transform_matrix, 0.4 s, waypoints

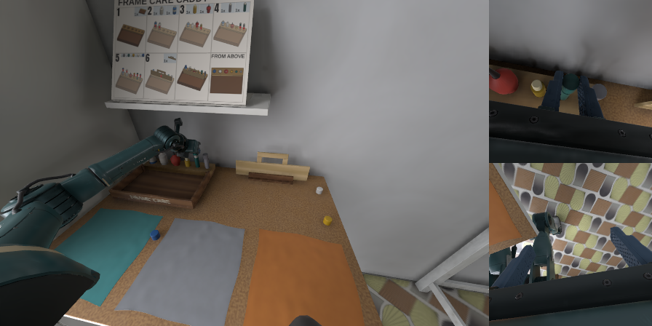R 255 -352 180, 0 1 -100, 0 -100 -1, 110. L 654 436 122, 76 11 -64, 14 -99 -1, 22. Base. Head 18 33. Camera 114 27 474, 80 26 -55, 31 -95 0
right matrix: 1.000 -0.001 -0.003 0.255 -0.001 -1.000 0.007 -0.352 -0.003 -0.007 -1.000 0.180; gripper: 0.110
left matrix: 0.639 0.137 0.757 0.654 0.079 -0.991 0.112 0.436 0.765 -0.012 -0.644 0.122; gripper: 0.022
base: 0.000 0.000 0.000
head: 0.314 0.578

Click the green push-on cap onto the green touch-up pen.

left matrix: 0.639 0.137 0.757 0.654 0.079 -0.991 0.112 0.436 0.765 -0.012 -0.644 0.113; gripper: 0.000
